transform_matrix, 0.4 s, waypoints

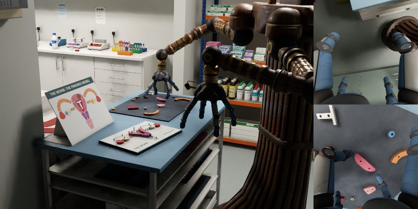R 461 -711 52, 0 0 -100, -44 90 0, 104, tips 0 -62 179, 145 0 158, 0 62 179, -146 0 158. L 479 430 234, 0 0 -100, -2 -100 0, 195, tips 0 110 179, 110 0 179, 0 -110 179, -110 0 179. Base. Camera 964 1904 774, -17 -94 -29, -98 17 1
right matrix: -0.896 -0.445 0.000 0.461 -0.445 0.896 -0.003 -0.711 0.002 -0.002 -1.000 0.052; gripper: 0.104; thumb: 0.000 -0.062 0.179; index: 0.145 0.000 0.158; middle: 0.000 0.062 0.179; ring: -0.146 0.000 0.158
left matrix: 1.000 -0.017 0.001 0.479 -0.017 -1.000 0.002 0.430 0.001 -0.002 -1.000 0.234; gripper: 0.195; thumb: 0.000 0.110 0.179; index: 0.110 0.000 0.179; middle: 0.000 -0.110 0.179; ring: -0.110 0.000 0.179
base: 0.000 0.000 0.000

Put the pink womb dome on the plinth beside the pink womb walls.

right matrix: -0.896 -0.444 -0.002 0.461 -0.444 0.896 -0.001 -0.711 0.002 0.000 -1.000 0.027; index: 0.146 0.000 0.158; middle: 0.000 0.061 0.179; ring: -0.145 0.000 0.158
left matrix: 1.000 -0.017 0.001 0.479 -0.017 -1.000 0.001 0.430 0.001 -0.001 -1.000 0.235
